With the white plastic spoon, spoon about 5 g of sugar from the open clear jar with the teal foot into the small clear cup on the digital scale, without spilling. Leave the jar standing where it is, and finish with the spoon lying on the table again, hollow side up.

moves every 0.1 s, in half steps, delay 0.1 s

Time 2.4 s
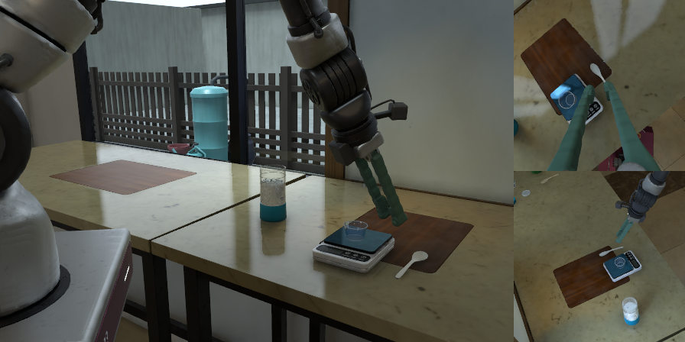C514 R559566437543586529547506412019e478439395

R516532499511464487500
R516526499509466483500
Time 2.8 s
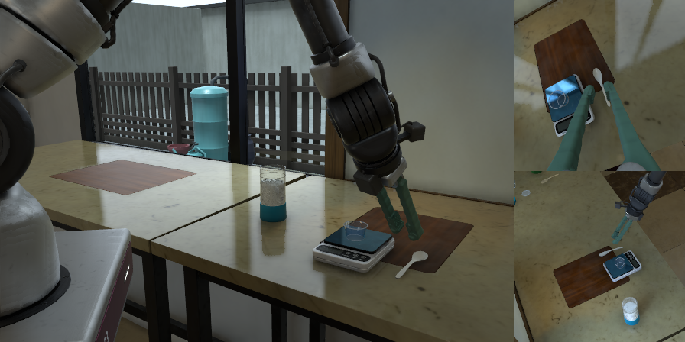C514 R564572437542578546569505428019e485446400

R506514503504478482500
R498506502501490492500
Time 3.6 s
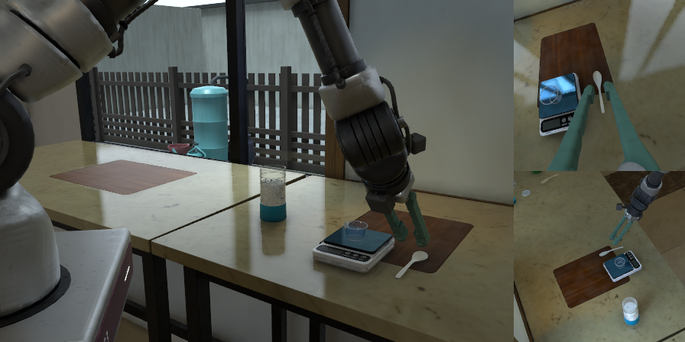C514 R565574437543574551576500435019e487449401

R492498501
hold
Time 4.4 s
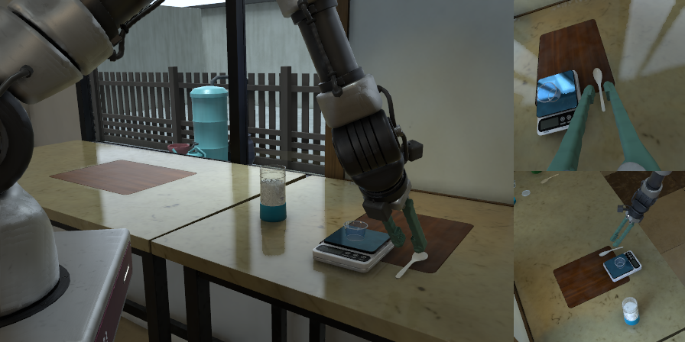C514 R564581438543574551577500436019e490455405

R494548499
R494524499
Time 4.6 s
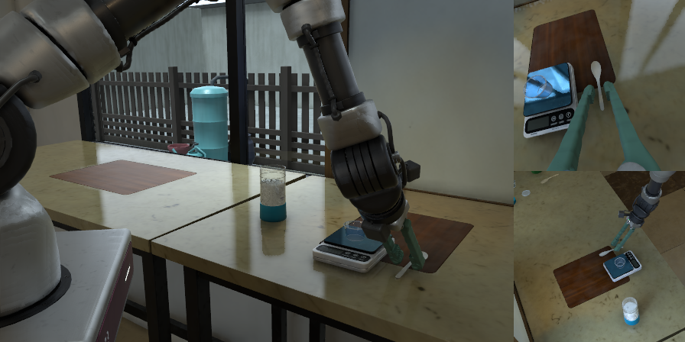C514 R564587438543574552577500436019e493459407

hold
hold
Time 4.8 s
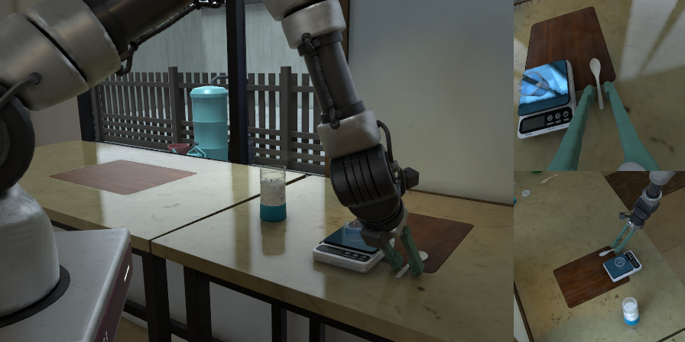C514 R564588438544574552577500436019e493460407

R494504501500500502490
R494504501500500502490
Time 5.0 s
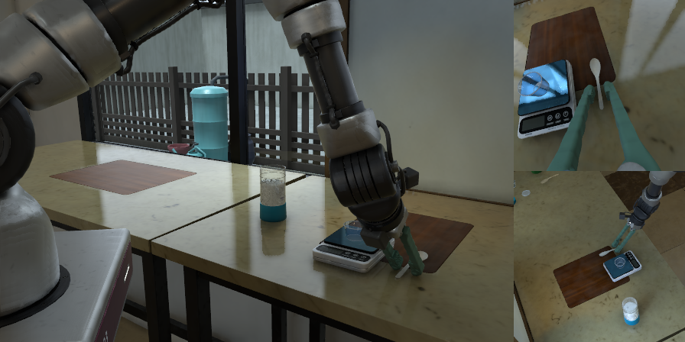C514 R564588438543574552577500436019e493460407

R494504501500500500490
R490504505500500502491
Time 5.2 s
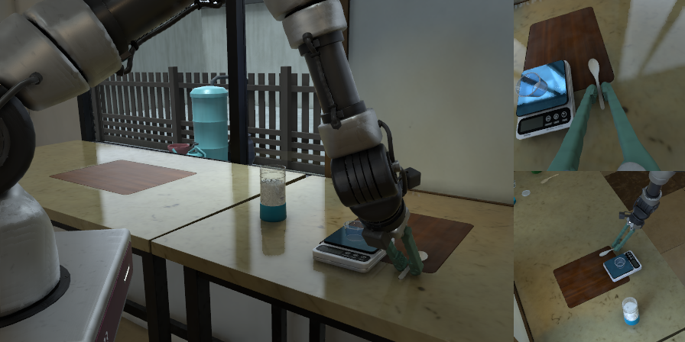C514 R565588437544574551576499436009e493460407

hold
hold
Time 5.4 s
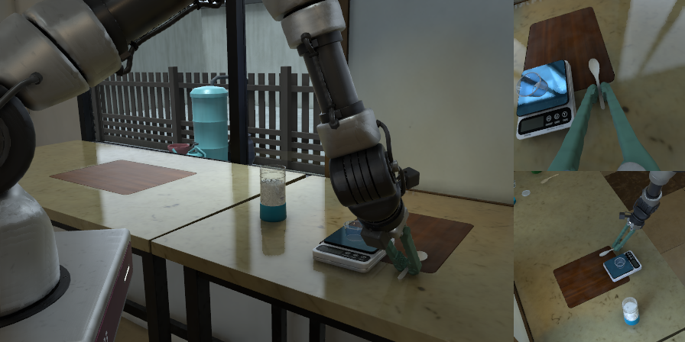C514 R564588437544574551576499435005e493460407

R494488503
R494456503
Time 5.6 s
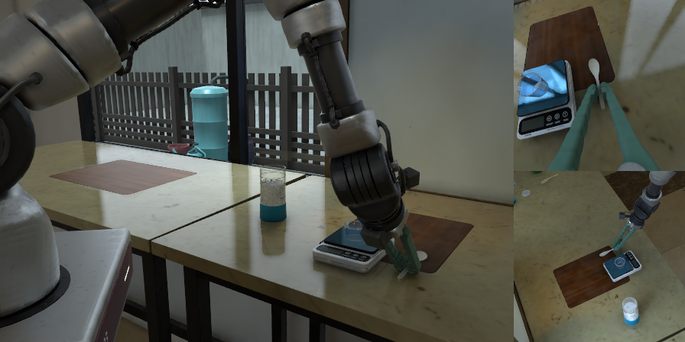C514 R564587438543574551576500435005e493459407

R490424505498494502500
R479406512496486504500
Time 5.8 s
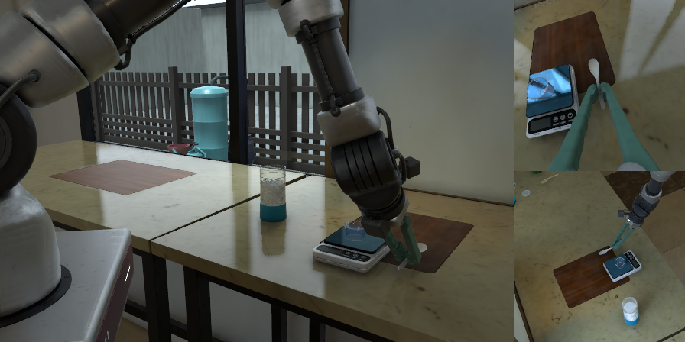C514 R563579438542575551577500437005e489452404

R470400520494478505500
R466406527491470507500e479462466
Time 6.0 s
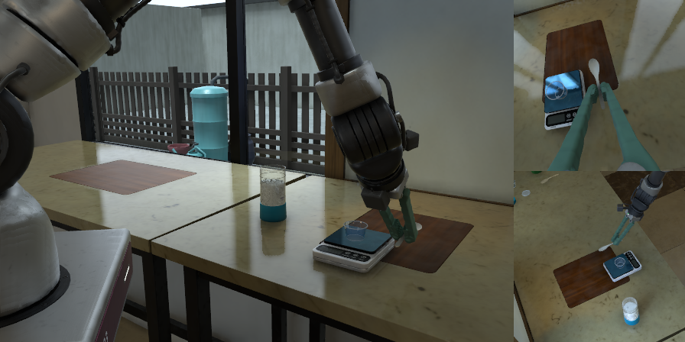C514 R561568440537577552582500443005e484444398

R461422531489466507500e482482494
R459442535487464507500e491502517
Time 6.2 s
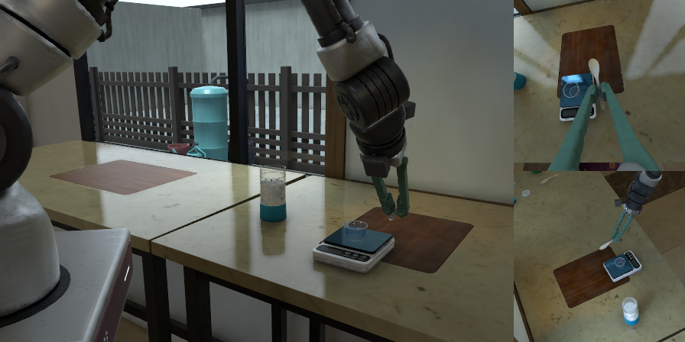C514 R557559443528580553589499454005e479439396

R459460537487462507500e499516532
R461472537488464505500
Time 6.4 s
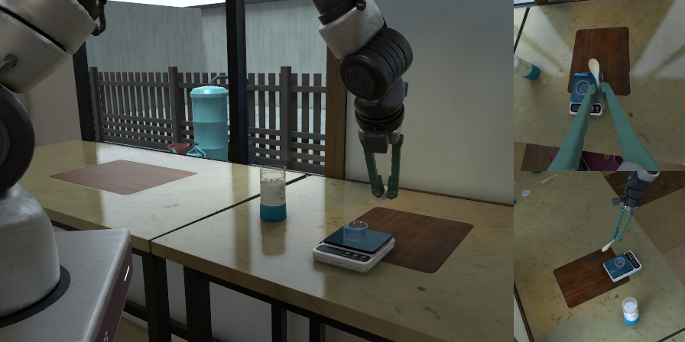C514 R553554448519583553594500467005e475438398

R461476537486466505500
R461476539486464503500
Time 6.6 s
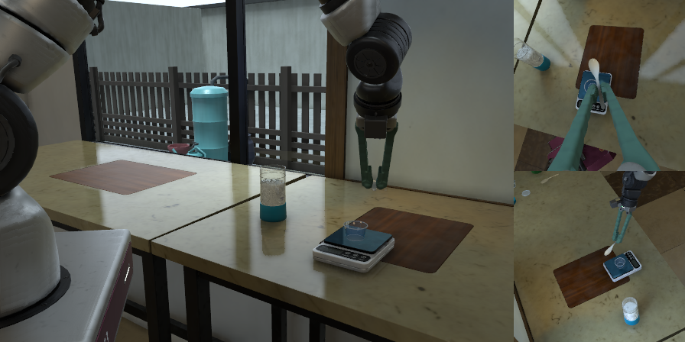C514 R549552452511586550598500479005e473438401

R460478543486464503500
R460480545486464501500
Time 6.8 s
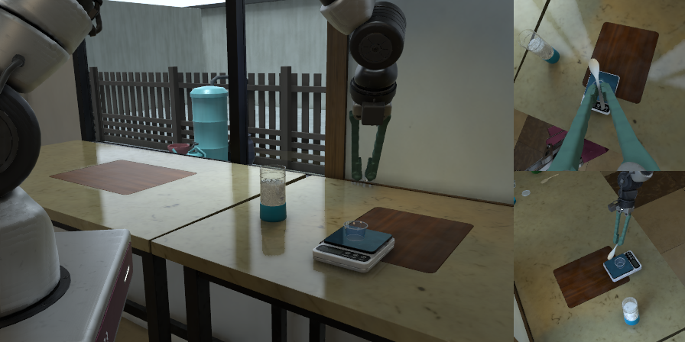C514 R544549458502589545600500496005e471438404

R460482547486464501500
R460484549486464499500
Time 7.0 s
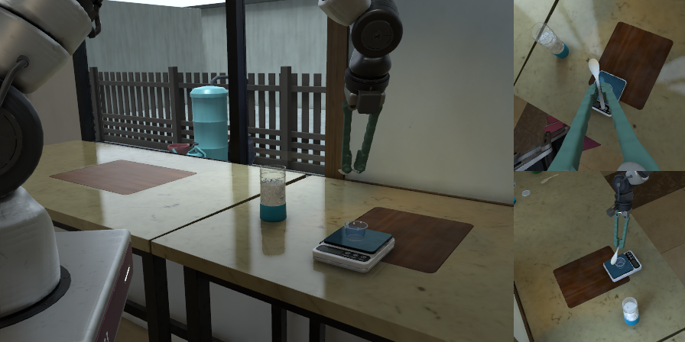C514 R541547462497591541600500507005e470439408

R460484551488464497500
R459484553488464497500
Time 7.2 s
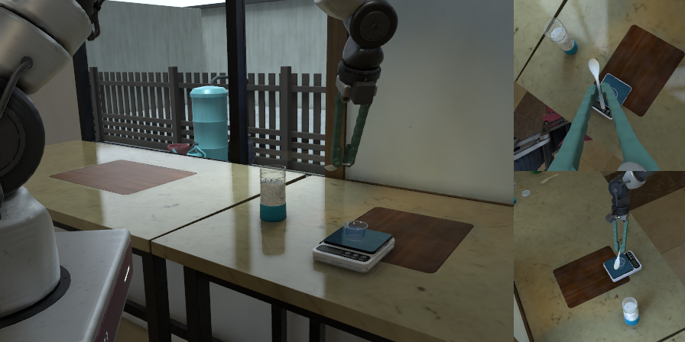C514 R537546467493593536598499521005e468440412

R459486553486466497500
R457486557486464495500
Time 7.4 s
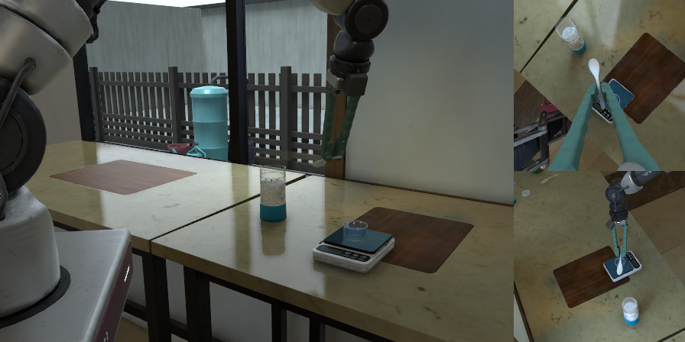C514 R533544473490595529594500533005e467442416

R455488558488464495500e507548557
R453490556488466495500e498554566
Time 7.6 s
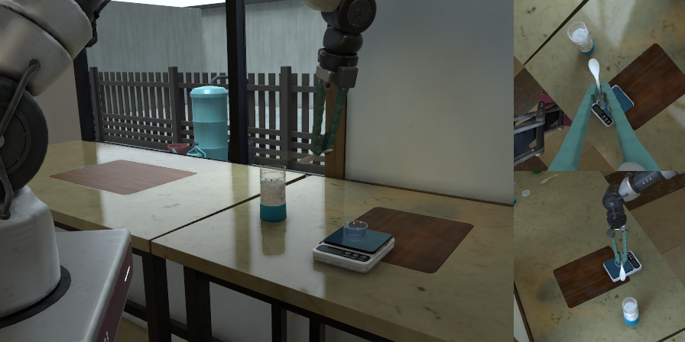C514 R527543481488597522587500549005e464444421

R460490547491472493500e499552560
R478496524496486496500
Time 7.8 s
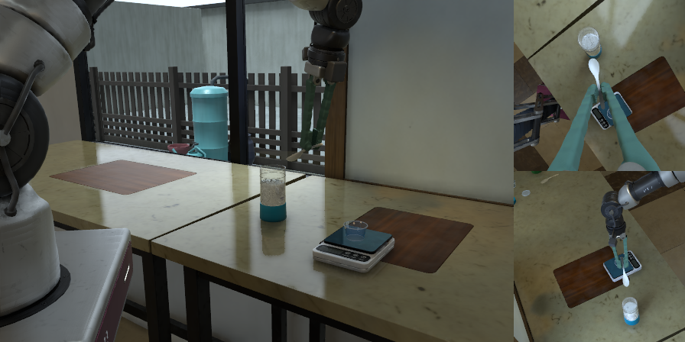C514 R523542486488598517582500557005e460447427

hold
hold
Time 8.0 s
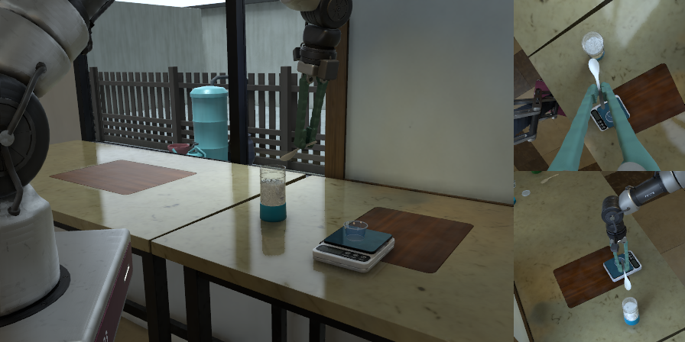C514 R523542486488598518582500557005e460447427

hold
hold
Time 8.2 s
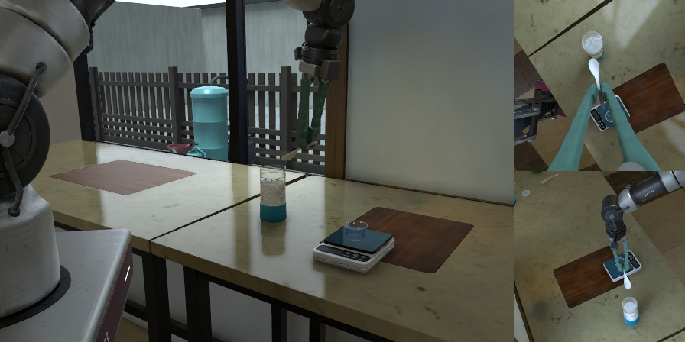C514 R523542486488598518582500557005e460447427

R485490515491498485500e491532537
R475484530484496473500e448536564
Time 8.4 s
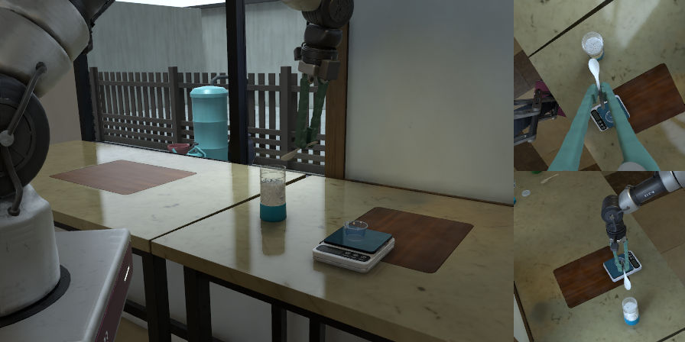C514 R522541487494599514581497558005e457447429

R466482543479494466500e433546575
R468486543477492464500e435558575
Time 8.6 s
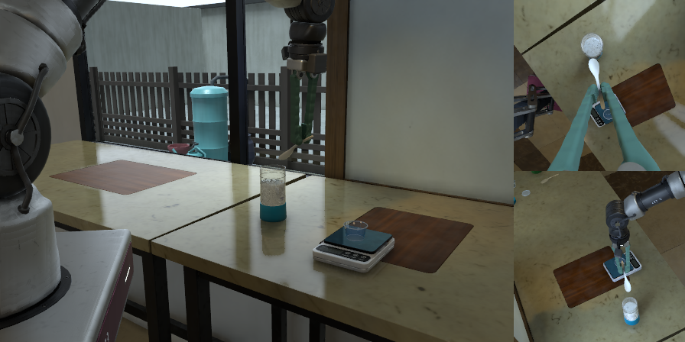C514 R518539493506600506579491560005e446449436

R473492538477492468500e444572573
R473498536476494472500e456584571
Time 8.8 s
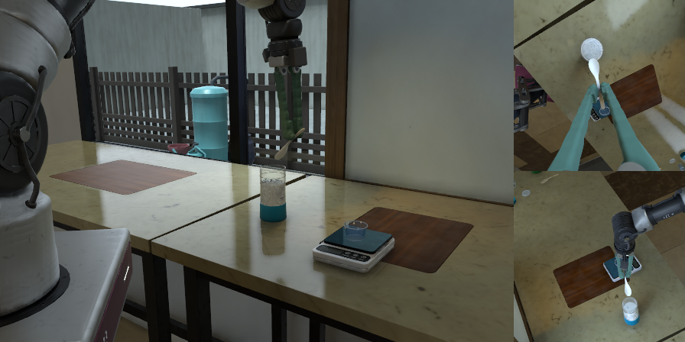C514 R517539496515599500577488563005e436455443

R473510532476496476500e472590564
R480526522478498480500e491592555
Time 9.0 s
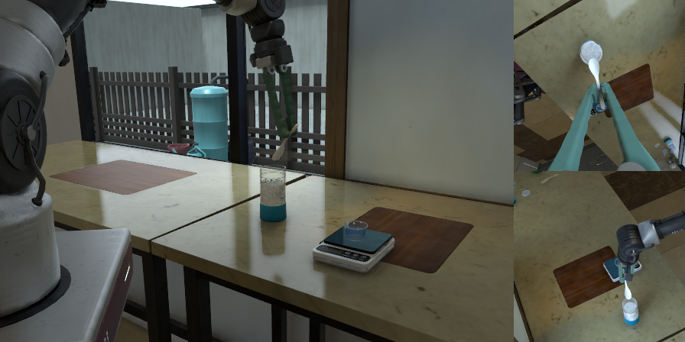C514 R514540500524597491575487565005e429462449

R489538513483498487500e506588547
R491544507491500491500e515576537
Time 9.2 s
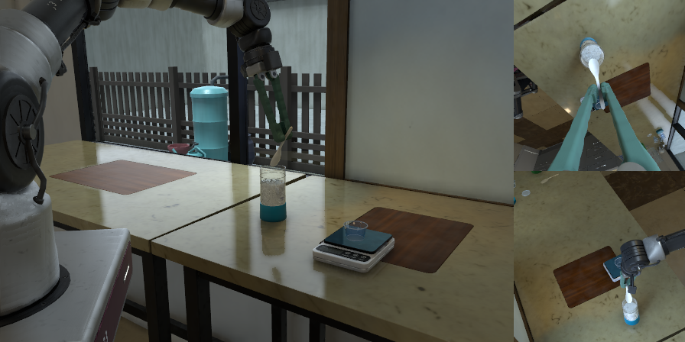C514 R513545502530594484574488567005e425470454

R492544505494500496500e522568528
R489544507496500496500
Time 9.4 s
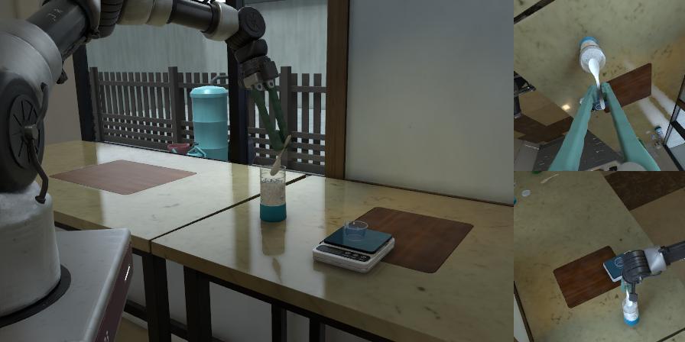C514 R512549502531593482574488567005e423476457

R487542513500500500500
R487534515506500504500
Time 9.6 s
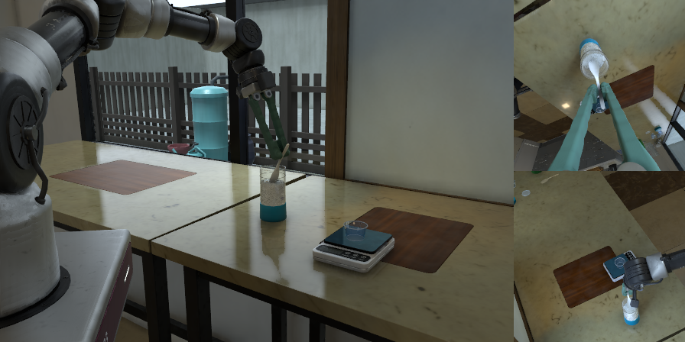C514 R511554504531593482573488567005e422480458

R494518505517500511500
R501500492529500518500
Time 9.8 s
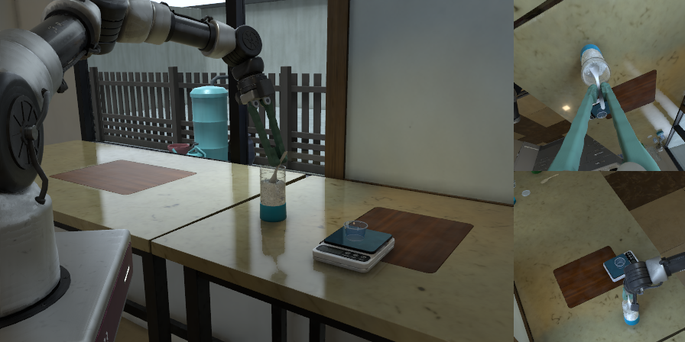C514 R511557505528595487574488566005e423478458

R505490484534500521500
R508492483532500521500
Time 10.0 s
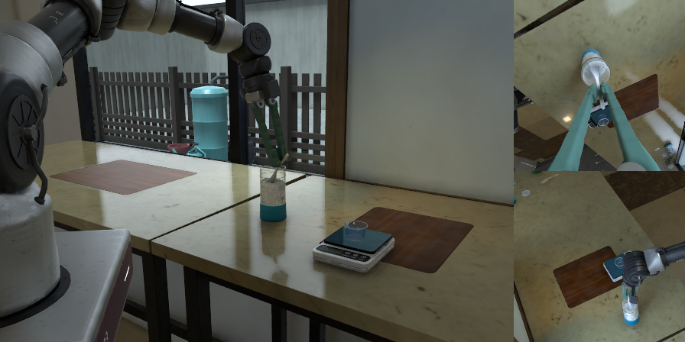C514 R512556503520598499575485564005e426470454

R505494484530500523500
R505496486530500523500
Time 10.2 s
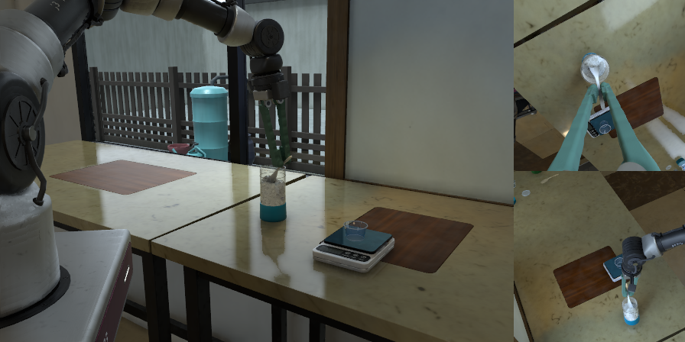C514 R513555501510599513577484562005e430463450

R507496487532500523500
R507496485532500523500
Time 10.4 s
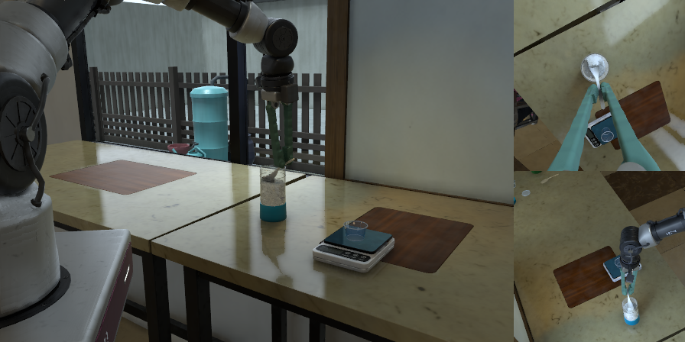C514 R514555500504597522578483561005e437458445

R505496486532500523500
R503496488530500521500
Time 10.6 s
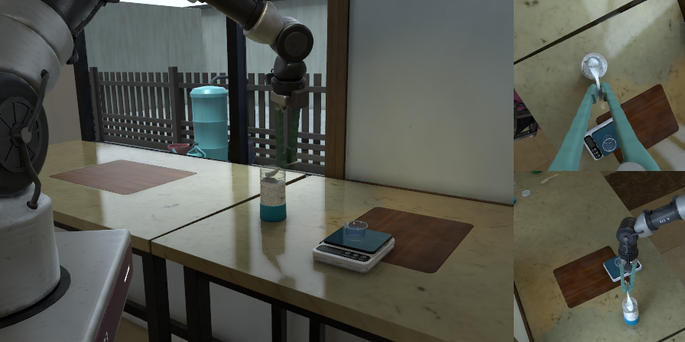C514 R515555498493593537579483558005e444454441

R503494488530500521500
R505490486530502521500
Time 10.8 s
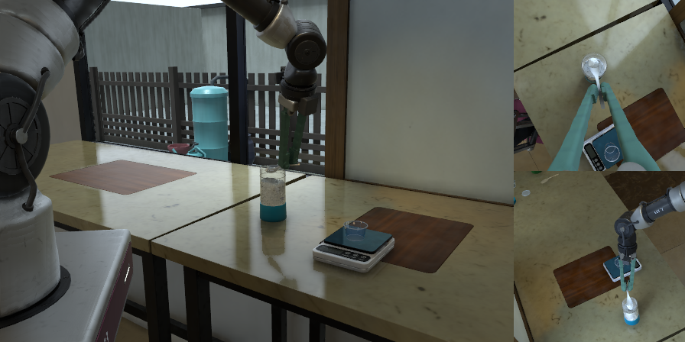C514 R515555497488589545580482557005e450452436

R510484481527502518500
R514482473521504514500
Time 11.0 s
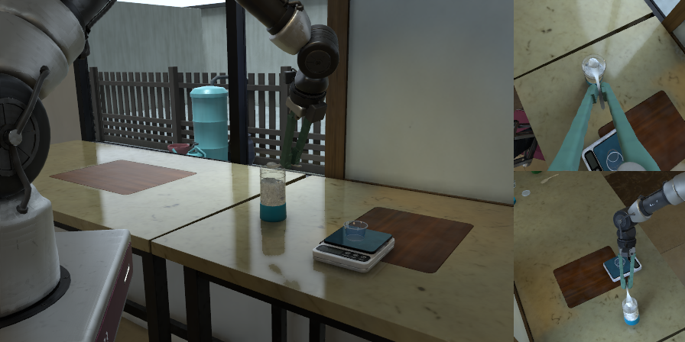C514 R517553495483583554582482554005e456450432

R520486458511508507500
R527490444502512502500
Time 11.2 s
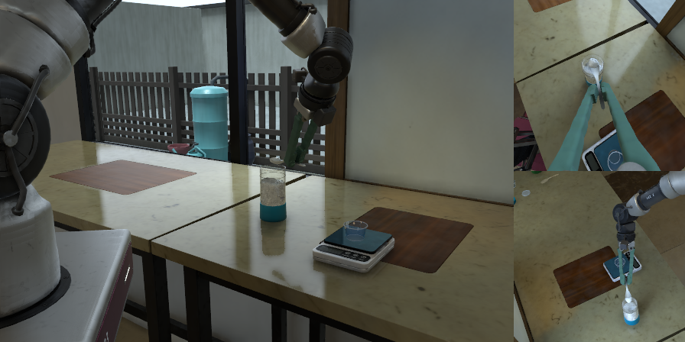C514 R520552489482579559585482550005e460449429

R529494438498514500500
R534496437496514500500
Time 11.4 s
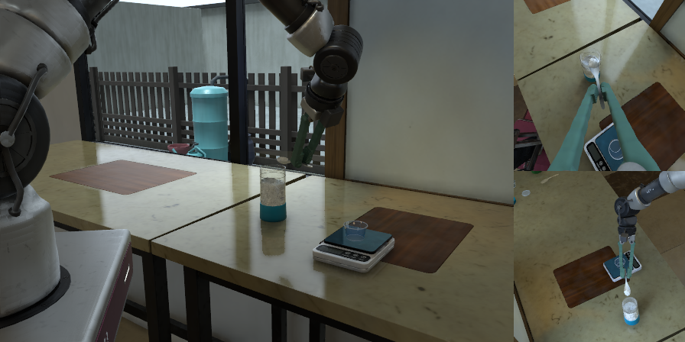C514 R523551484485579559587482546005e461447426

R536498433496514500500
R540504427498516498500
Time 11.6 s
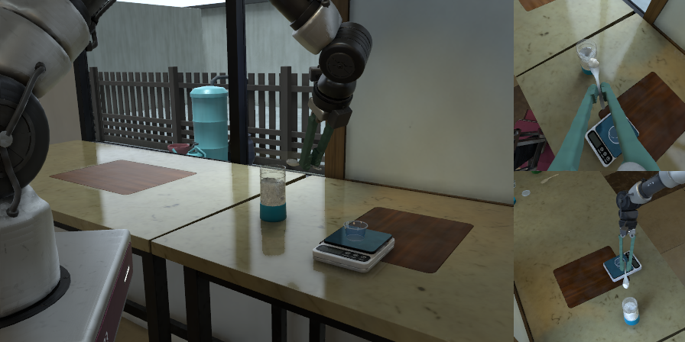C514 R527551477488580559589483542005e463446423

R540512425498518498500e547524492
R538516427496518498500e548530498
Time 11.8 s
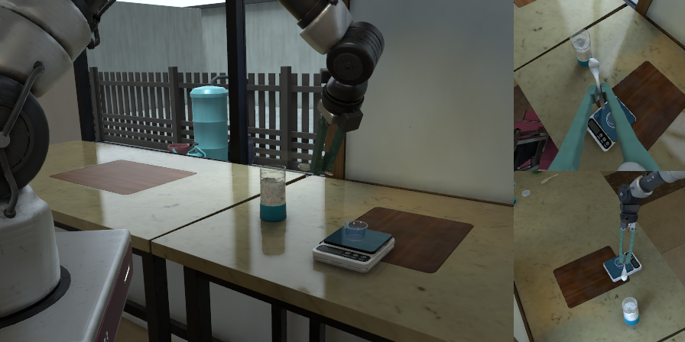C514 R532553468492580559592482535005e465445421

R536524431496516500500e554534497
R536528431498516500500e559538495
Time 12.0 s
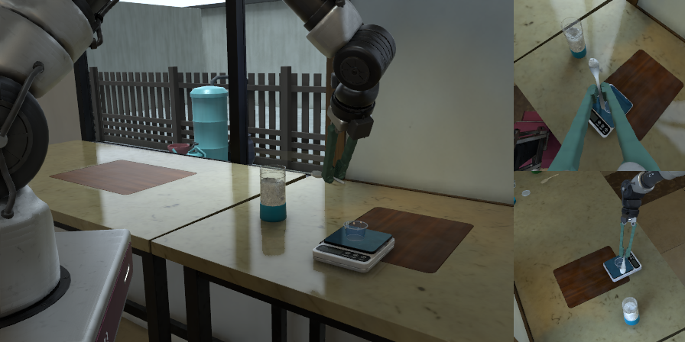C514 R537555461496581558594483530005e468446420

R538532431498516498500e561542495
R534536433498516498500e560544497
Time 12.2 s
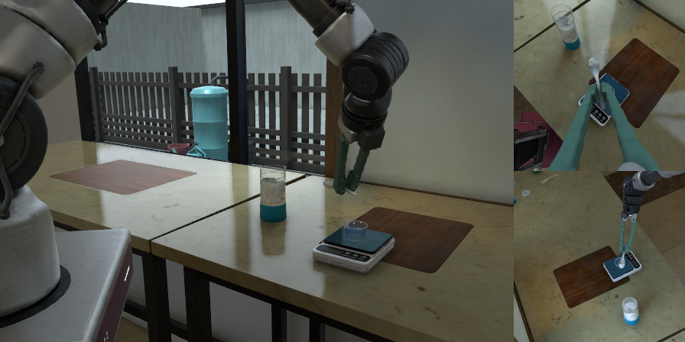C514 R541559453500581558595483524005e472447418

R534538435498516498500
R531536438498514500500
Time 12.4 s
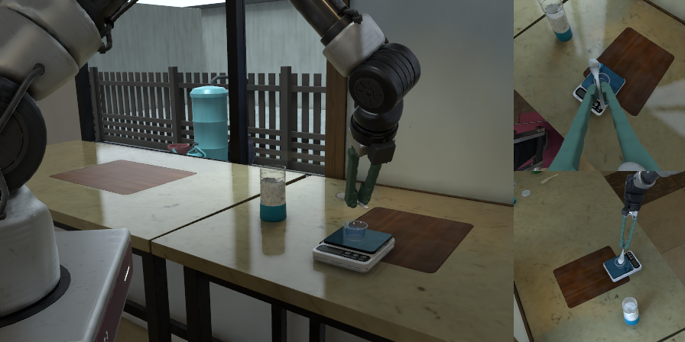C514 R545563446504581558597482518005e476449417

R519522463498508500500
hold
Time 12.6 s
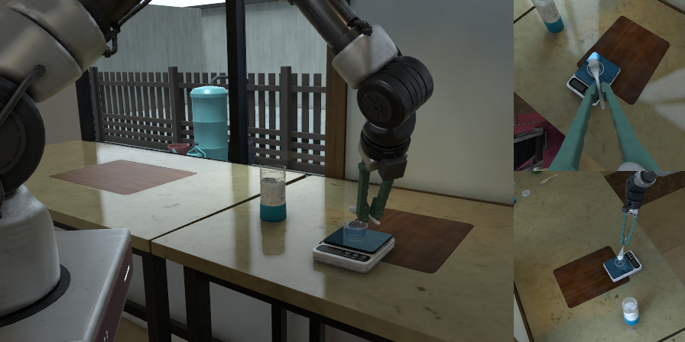C514 R548567441506582557597483515005e479451416

hold
hold
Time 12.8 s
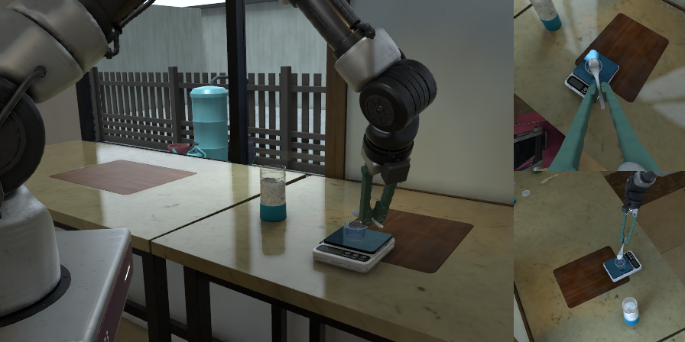C514 R548567441506582557597483515005e479451416

R498498498
hold
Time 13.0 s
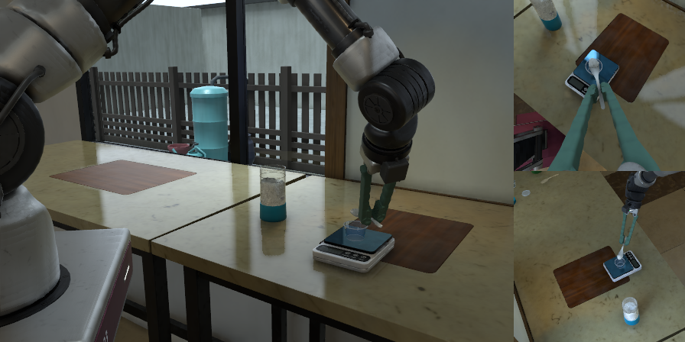C514 R548567441506582557597483515005e479451416

hold
R498496500
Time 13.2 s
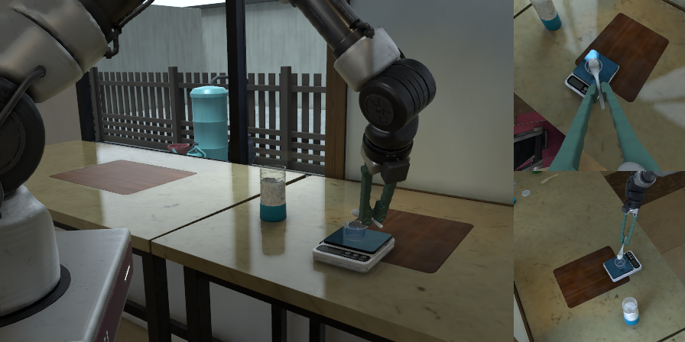C514 R548567441506582557597483515005e479451416

hold
hold
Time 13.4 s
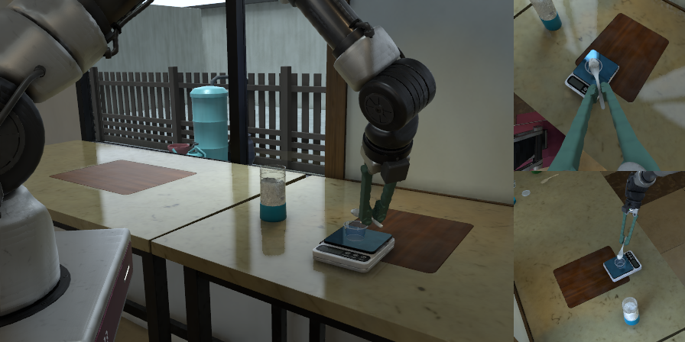C514 R548566441506582557597483515005e479451416

hold
R498496500484500497500
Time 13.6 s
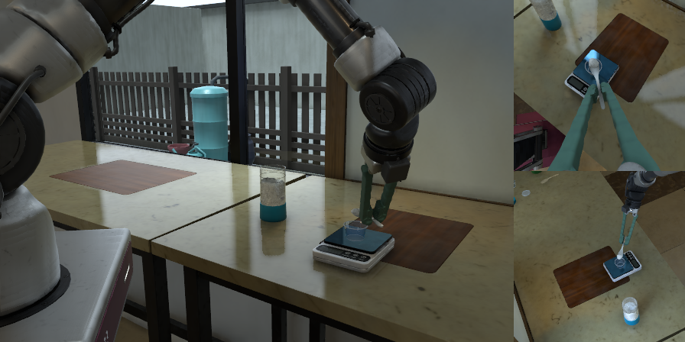C514 R548566441506582557597483515005e479451416

R498492500468500493500
R496488504462500493500
